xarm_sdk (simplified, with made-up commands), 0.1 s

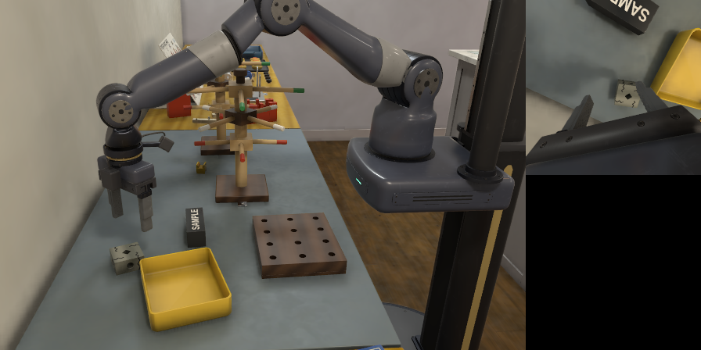R 657 199 879, 0 0 -100, -76 65 0, 77. Base. Camera 462 1009 1323, -7 -91 -40, -100 7 1
arm.set_servo_cartesian([656.7, 199.2, 878.7, -179.9, 0.1, -130.9])
arm.set_gripper_position(599)
base.move(0.0, 0.0, 0.0)

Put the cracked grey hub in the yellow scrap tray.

arm.set_servo_cartesian([655.9, 205.6, 881.7, -180.0, 0.0, -121.9])
base.move(-0.1, -0.1, 0.0)
